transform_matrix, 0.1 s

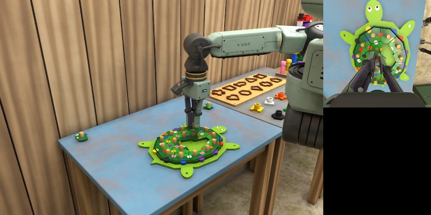R 595 -27 81, 1 0 -100, -99 13 -1, 11. Base. Camera 28 551 497, 72 -56 -41, -63 -78 -3
matrix: -0.125 -0.992 0.010 0.595 -0.992 0.125 -0.004 -0.027 0.002 -0.010 -1.000 0.081; gripper: 0.011
base: 0.000 0.000 0.000

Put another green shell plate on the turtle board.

matrix: -0.370 -0.929 0.004 0.568 -0.929 0.370 0.002 -0.030 -0.003 -0.003 -1.000 0.076; gripper: 0.008
